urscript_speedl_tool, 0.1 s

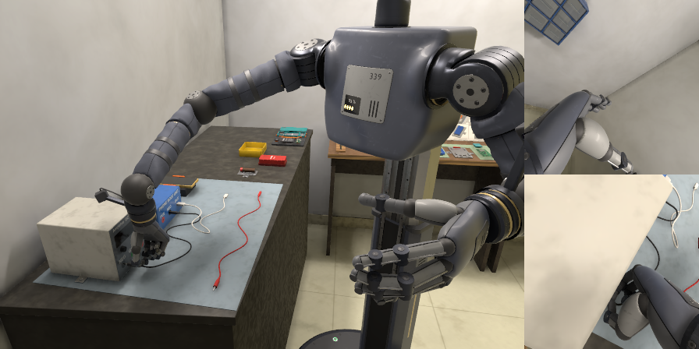R -319 574 751, -16 86 -48, 17 50 85, 0, tips 18 38 106, 19 52 108, 7 45 63, -10 43 56, -22 42 51. L 114 224 356, -96 5 28, 27 -16 95, 96, tips 15 12 123, 21 -106 124, 4 -106 125, -13 -107 122, -28 -104 102. Base. Camera 603, -1 39 92, 100 2 0

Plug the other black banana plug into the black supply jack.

speedl(in_tool([0.000, 0.000, 0.000, 0.00, 0.00, 0.00]), a=5) # right
rq_move(255) # right
set_thumb([0.000, 0.000, 0.000]) # right
set_index([0.000, 0.000, 0.000]) # right
set_middle([0.000, 0.000, 0.000]) # right
set_ring([0.000, 0.000, 0.000]) # right
set_little([0.000, 0.000, 0.000]) # right
speedl(in_tool([0.000, 0.000, 0.000, 0.00, 0.00, 0.00]), a=5) # left
rq_move(0) # left
set_thumb([0.000, 0.000, 0.000]) # left
set_index([0.000, 0.000, 0.000]) # left
set_middle([0.000, 0.000, 0.000]) # left
set_ring([0.000, 0.000, 0.000]) # left
set_little([0.000, 0.000, 0.000]) # left
set_base([0.000, 0.000, 0.00])
